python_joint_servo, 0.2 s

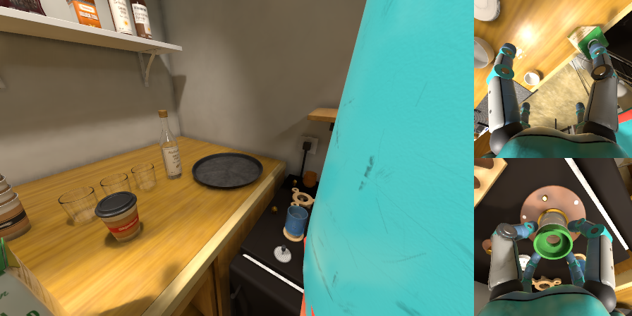R joints -47 -6 36 133 26 -95 -41, 12 -445 86, 0 1 -100, 100 -2 0, 63, tips 0 -38 123, 38 0 123, 0 39 123, -38 0 123. L joints 91 38 -66 86 -84 99 -23, 477 103 428, 0 0 -100, 0 -100 0, 126, tips 0 73 123, 73 0 123, 0 -73 123, -73 0 123. Torso joints 667. Base. Head -58 25. Camera 125 -78 445, 48 -77 -42, -85 -53 0
right.servo_j([-0.827, -0.099, 0.629, 2.321, 0.454, -1.654, -0.715])
right.gripper.move(0.063)
right.move_thumb(0.000, -0.038, 0.123)
right.move_index(0.038, 0.000, 0.123)
right.move_middle(0.000, 0.039, 0.123)
right.move_ring(-0.038, 0.000, 0.123)
left.servo_j([1.585, 0.665, -1.153, 1.505, -1.460, 1.719, -0.396])
left.gripper.move(0.126)
left.move_thumb(0.000, 0.073, 0.123)
left.move_index(0.073, 0.000, 0.123)
left.move_middle(0.000, -0.073, 0.123)
left.move_ring(-0.073, 0.000, 0.123)
torso.move(0.667)
base.move(0.000, 0.000, 0.000)
head.move(-1.010, 0.436)

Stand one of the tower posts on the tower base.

right.gripper.move(0.068)
right.move_thumb(0.000, -0.040, 0.123)
right.move_index(0.040, 0.000, 0.123)
right.move_middle(0.000, 0.041, 0.123)
right.move_ring(-0.041, 0.000, 0.123)
